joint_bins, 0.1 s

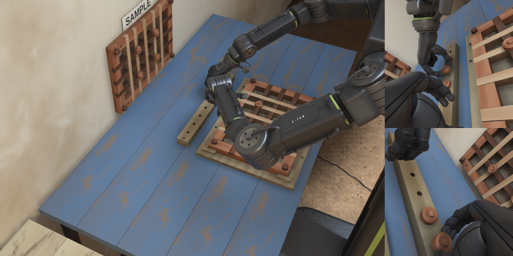R joints 63 31 -94 73 56 -30 23, 592 -109 46, 0 0 -100, 82 57 0, 24, tips 13 19 104, 20 56 105, 6 55 105, -9 34 52, -17 33 47. L joints 48 29 -68 87 60 -50 -11, 524 30 87, 0 0 -100, -50 87 0, 39, tips 13 -14 105, 19 -65 105, 5 -65 105, -8 -34 55, -18 -33 50. Torso joints 841. Base. Camera 119 1073 1102, 31 -64 -71, -89 -45 1

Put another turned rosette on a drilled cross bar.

130 133 130 143 120 119 139 29 128 126 129 128 128 128 128 129 128 128 128 127 127 128 127 130 126 129 120 134 128 120 123 128 128 128 128 128 128 128 128 128 128 128 128 128 128 128 128 128 128 128
